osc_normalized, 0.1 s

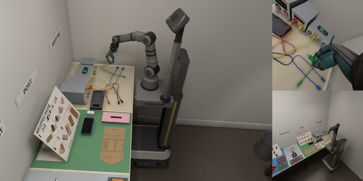R 393 -174 192, -34 11 -94, 93 -14 -35, 6, tips 13 29 104, 20 48 105, 5 46 106. Base. Camera 264 1514 1314, -5 -76 -65, -100 0 8

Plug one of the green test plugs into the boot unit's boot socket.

[0.039, -0.003, 0.000, 0.006, -0.002, -0.188, 1.00, 0.000, 0.000, 0.000, 0.000, 0.000, 0.000, 0.000, 0.000, 0.000, 0.000, 0.000, 0.000]
